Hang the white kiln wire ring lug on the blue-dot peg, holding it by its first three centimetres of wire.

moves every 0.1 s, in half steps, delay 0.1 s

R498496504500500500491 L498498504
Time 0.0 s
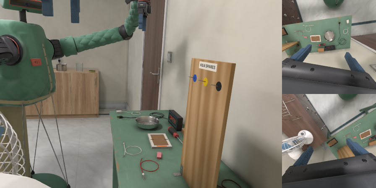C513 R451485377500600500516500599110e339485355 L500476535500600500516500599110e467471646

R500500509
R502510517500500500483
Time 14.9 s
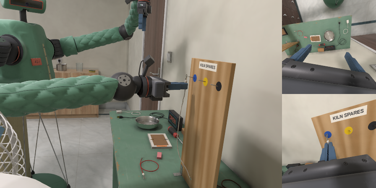C513 R539528412596500529529500404001e364537361 L500476535500600500516500599110e467471646

R503498506
R505498507
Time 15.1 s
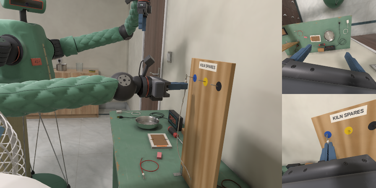C513 R539528412596500529529500404001e365537361 L500476535500600500516500599110e467471646

R505500507
R507500508
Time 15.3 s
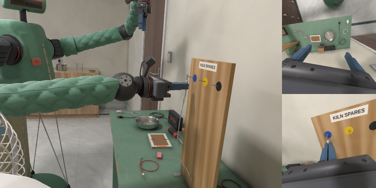C513 R540528412596500529529500404001e366537361 L500476535500600500516500599110e467471646

R507500508
R507498508
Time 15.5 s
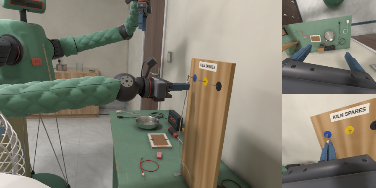C513 R541529413596500529529500404001e367537362 L500476535500600500516500599110e467471646

R508500506
R508500506
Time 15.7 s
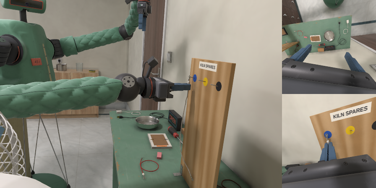C513 R542529413596500529529500404001e368538362 L500476535500600500516500599110e467471646

R506500505
R506500505
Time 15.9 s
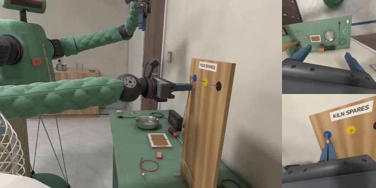C513 R543529414596500529529500404001e369538362 L500476535500600500516500599110e467470646

R504500505
R502498505
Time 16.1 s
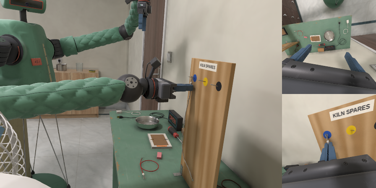C513 R544530414596500529529500404001e370538363 L500476535500600500516500599110e467470646

hold
hold
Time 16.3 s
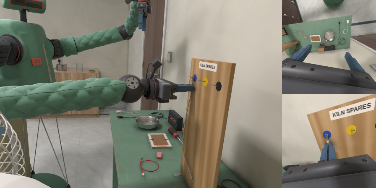C513 R545530414596500529529500404001e370538363 L500476535500600500516500599110e467470646

hold
R498498504500500500513
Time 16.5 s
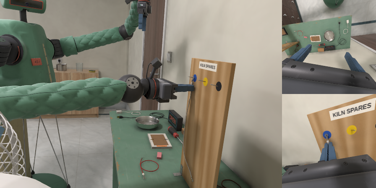C513 R545530414596500529529500404001e370538363 L500476535500600500516500599110e467470646

hold
hold
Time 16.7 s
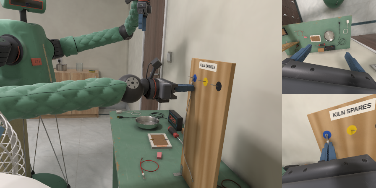C513 R545530414596500529529500404001e370538363 L500475535500600500516500599110e467470646

hold
R492496503500500500506
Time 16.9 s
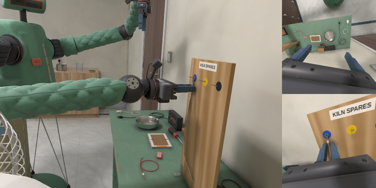C513 R545530414596500529529500404014e370538363 L500476535500600500516500599110e467470646

R482496500
R466496496500500500517
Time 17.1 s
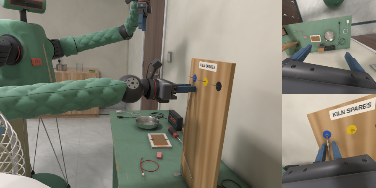C513 R544530414596500529529500404020e369538362 L500476535500600500516500599110e467470646

R446498492
R432496487500500500517
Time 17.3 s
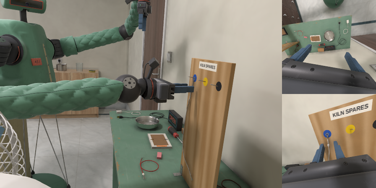C513 R540530412596500529529500404037e363538361 L500476535500600500516500599110e467470646

R426498486
R438496490500500500506
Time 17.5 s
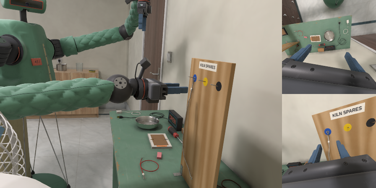C513 R532530411596500529529500404054e356538359 L500475535500600500516500599110e467470646

R455498495
R475498500
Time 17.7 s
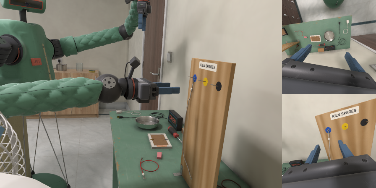C513 R527530409596500529529500404060e353539358 L500475535500600500516500599110e467471646

R489498503
hold
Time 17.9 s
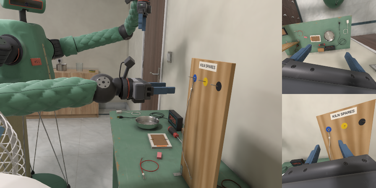C513 R524530409596500529529500404060e350539357 L500475535500600500516500599110e467471646

hold
R496496503
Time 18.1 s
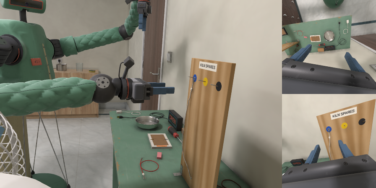C513 R524530409596500529529500404060e350538357 L501476535500600500516500599110e467471646

hold
hold
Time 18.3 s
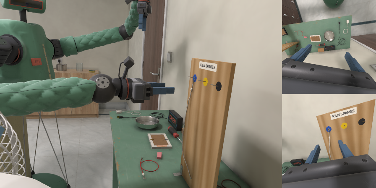C513 R524530409596500529529500404060e350538357 L500476535500600500516500599110e467471646

hold
hold
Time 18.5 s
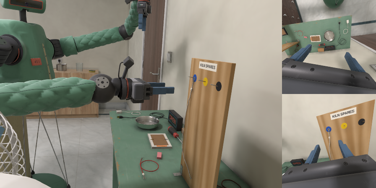C513 R524530409596500529529500404060e350538357 L500475535500600500516500599110e467471646

hold
hold
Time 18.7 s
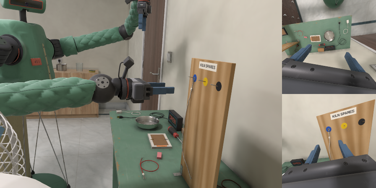C513 R524530409596500529529500404060e350538357 L500476535500600500516500599110e467471646

hold
hold
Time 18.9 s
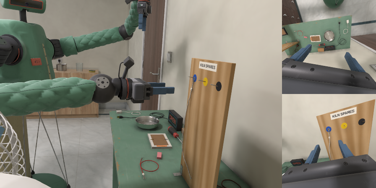C513 R524530409596500529529500404060e350538357 L500476535500600500516500599110e467471646

hold
hold
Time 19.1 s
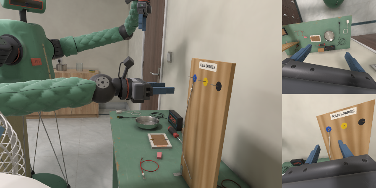C513 R524530409596500529529500404060e350538357 L500476535500600500516500599110e467471646

done
